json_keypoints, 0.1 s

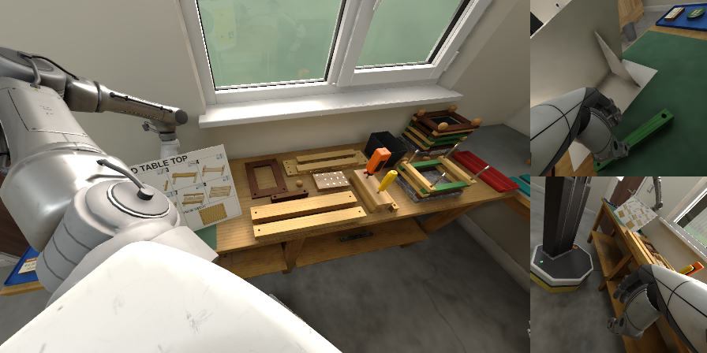R 463 -500 121, 0 0 -100, -7 100 0, 36, tips 14 24 134, 25 77 136, 7 77 135, -11 77 131. L 328 677 99, 16 13 -98, 75 63 21, 37, tips 14 -24 134, 25 -77 135, 7 -77 135, -11 -78 132. Base. Head 36 49. Camera 117 46 669, 54 38 -75, 58 -81 0
{"right": {"points": [463.2, -499.6, 240.6, 465.0, -527.7, 120.6, 461.4, -471.4, 120.6], "thumb": [14.2, 24.1, 133.7], "index": [24.7, 76.6, 135.7], "middle": [6.7, 76.8, 134.9], "ring": [-11.3, 77.0, 130.9]}, "left": {"points": [308.9, 661.3, 216.3, 348.9, 695.1, 104.7, 306.6, 659.3, 93.1], "thumb": [14.3, -24.4, 133.9], "index": [24.6, -77.3, 135.3], "middle": [6.8, -77.2, 135.5], "ring": [-11.1, -78.0, 131.5]}, "base": [0.0, 0.0, 0.000], "head": [0.621, 0.849]}

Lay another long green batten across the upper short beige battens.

{"right": {"points": [463.1, -499.6, 240.7, 465.0, -527.6, 120.7, 461.3, -471.6, 120.7], "thumb": [14.2, 24.1, 133.6], "middle": [6.7, 76.3, 134.8], "ring": [-11.2, 76.1, 130.8]}, "left": {"points": [309.7, 661.4, 214.6, 349.6, 695.2, 102.9, 307.6, 659.6, 91.4], "thumb": [14.4, -24.2, 133.9], "middle": [6.8, -77.3, 135.4], "ring": [-11.8, -77.6, 131.5]}}
